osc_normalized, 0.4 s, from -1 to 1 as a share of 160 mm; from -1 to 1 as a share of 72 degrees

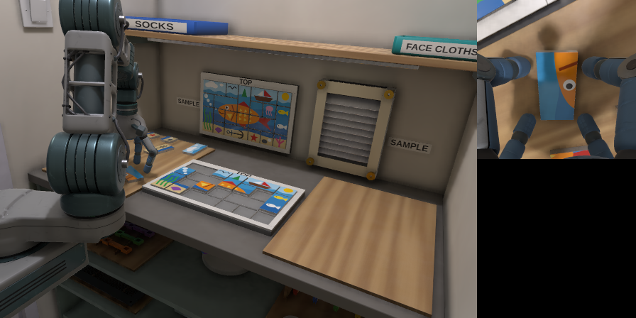R 441 50 39, 0 0 -100, -32 95 0, 83, tips 0 -51 157, 51 0 157, 0 51 157, -51 0 157. Base. Camera -266 -631 455, 84 40 -37, 45 -89 6

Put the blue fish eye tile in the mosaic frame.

[-0.001, 0.000, -0.067, 0.000, 0.000, 0.000, 0.09, 0.000, 0.030, 0.000, -0.027, 0.000, 0.000, 0.000, -0.033, 0.000, 0.034, 0.000, 0.000, 0.000, 0.000, 0.000]
